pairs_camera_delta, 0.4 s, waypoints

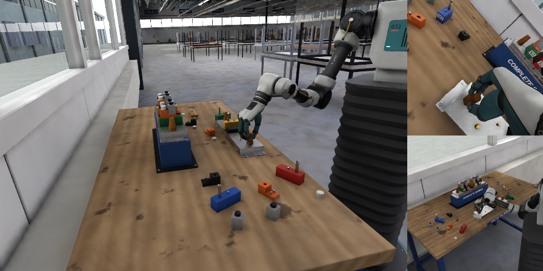R 184 5 993, 4 93 37, -87 22 -44, 14, tips 14 32 124, 24 60 125, 6 62 125, -10 43 56, -22 42 51. Base. Camera 1327, -4 -93 -37

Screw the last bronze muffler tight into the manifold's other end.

position x=-1 y=+0 z=+1 rotation rx=+2.4 ry=+45.3 rz=+18.2 grip=-14 thumb thumb_x=+2 thumb_y=+20 thumb_z=-7 index index_x=-2 index_y=-11 index_z=-4 middle middle_x=+0 middle_y=-10 middle_z=-5 ring ring_x=+0 ring_y=+0 ring_z=+0 little little_x=+1 little_y=-1 little_z=+0 | base forward=+0 left=+0 turn_left=+0.0
